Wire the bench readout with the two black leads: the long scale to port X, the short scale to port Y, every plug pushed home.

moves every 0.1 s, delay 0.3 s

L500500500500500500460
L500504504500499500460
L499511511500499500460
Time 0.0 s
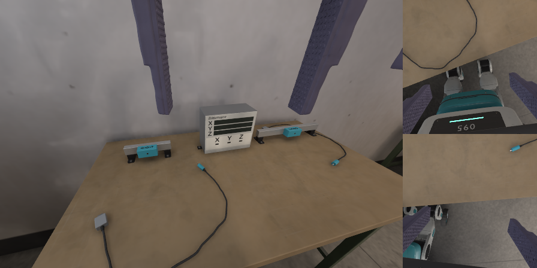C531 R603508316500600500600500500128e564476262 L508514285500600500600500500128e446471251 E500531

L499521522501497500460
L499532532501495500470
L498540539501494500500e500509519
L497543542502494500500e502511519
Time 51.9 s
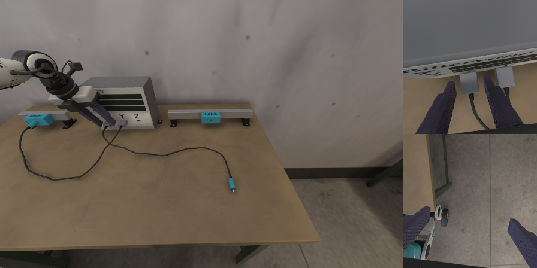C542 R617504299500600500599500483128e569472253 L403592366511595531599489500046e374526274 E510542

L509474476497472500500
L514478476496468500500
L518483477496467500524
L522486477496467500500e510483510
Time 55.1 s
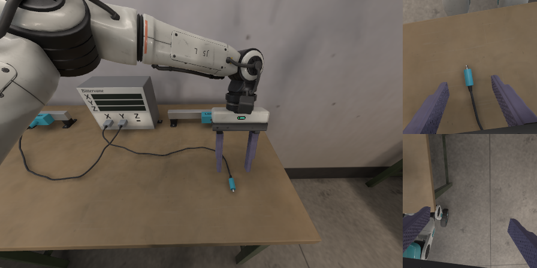C542 R617503299500600500599500483128e569472253 L523589309500595468400500499070e455505303 E510542

hold
L501506499500500500462
L501513498501500501500
L501519497
L501522496
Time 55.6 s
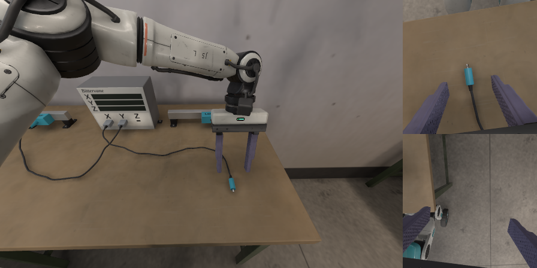C542 R617503299500600500599500483128e569472253 L523589309501595469400501498070e455506303 E510542

L501521495
L500517495
L500512497
L500507498
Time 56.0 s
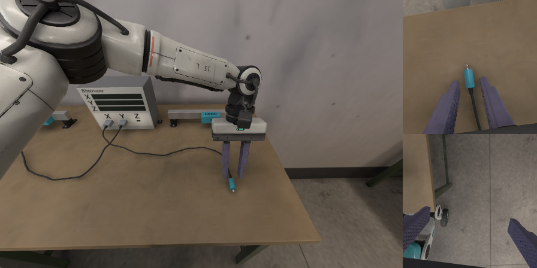C542 R617503299500600500599500483128e569472253 L523597308500595469400500498032e456509304 E510542

hold
L500501499
L500500500500500500468
hold
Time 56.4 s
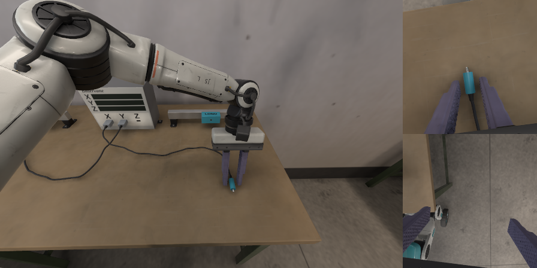C542 R617503299500600500599500483128e569472253 L524603306500595469400500498032e457511305 E510542

L500500500
hold
hold
hold
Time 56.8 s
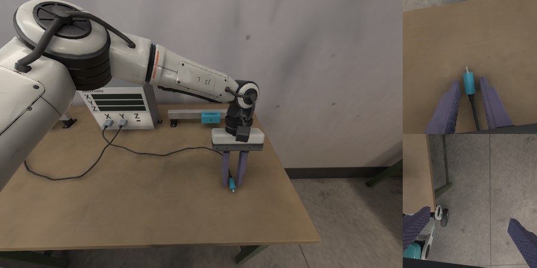C542 R617503299500600500599500483128e569472253 L524603306500595469400500498032e457511305 E510542

hold
hold
L498492500500501500500
L495482501500503500500
L488471502499510500500
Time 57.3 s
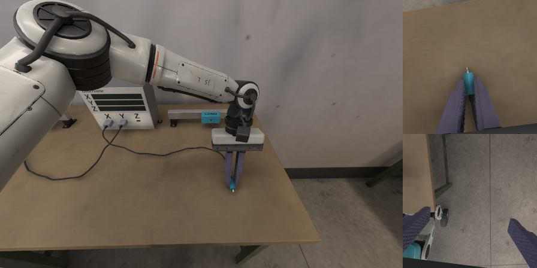C542 R617503299500600500599500483128e569472253 L524603306500595469400500498014e457511305 E510542

L479464503499518500500
L473465506499525500500
L471470508498530501500
L472475510498532502500
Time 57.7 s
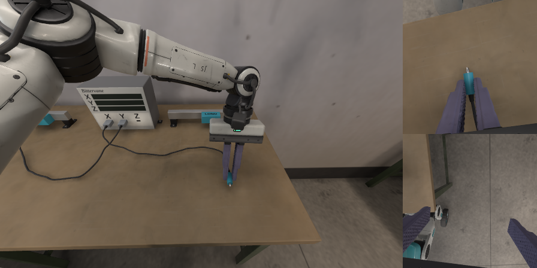C542 R617503299500600500599500483128e569472253 L520593307497595469400500510014e454508304 E510542

L474479511499533501500e497492497
L476483512500534501500e498492497
L479487513500534501500e498495498
L482490514499534501500e499497498
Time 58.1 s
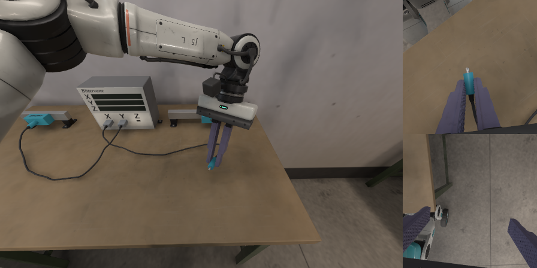C542 R617503299500600500598500483128e569472253 L507580310483594472415500553014e450504303 E510542

L485492515500535501500
L488494516500535501500
L491496517500534501500
L493499518500534500500
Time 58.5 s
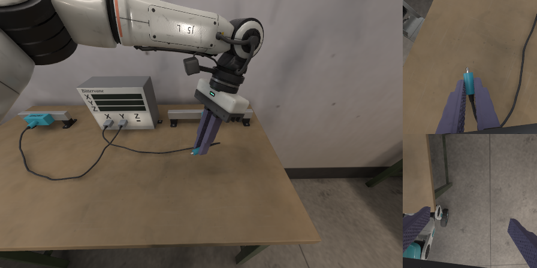C542 R617503299500600500599500483128e569472253 L498575316470594484454500589014e448501302 E510542

L496502519500535500500
L499504519500535500500
L502505520500534500500e492500501
L505506522500534499500
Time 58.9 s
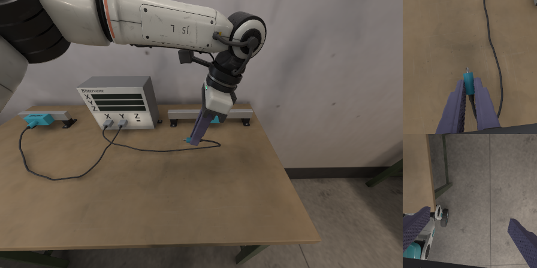C542 R617503299500600500599500483128e569472253 L494573324466594502506500600014e446501302 E510542

L507508523500534499500
L509511523500534499500
L512513524500534499500
L514515525499534500500
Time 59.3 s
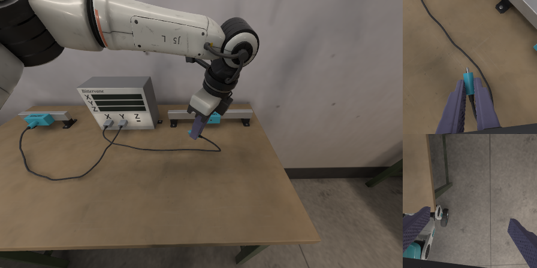C542 R617504299500600500599500483128e569472253 L495576333471594517551500586014e443502303 E510542

L516517527499533500500
L518518530499531499500
L518519531499528499500
L514517529500521499500
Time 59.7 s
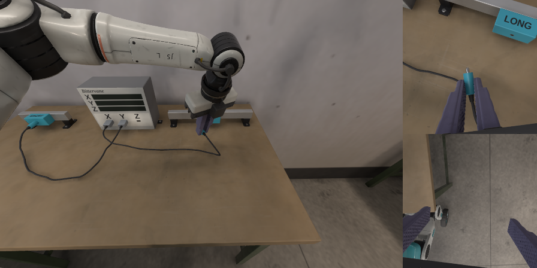C542 R617504299500600500599500483128e569472253 L501583345485595529590501543014e439508306 E510542

L511514525500514500500
L506509519500508500500
L502505512501503500500
hold
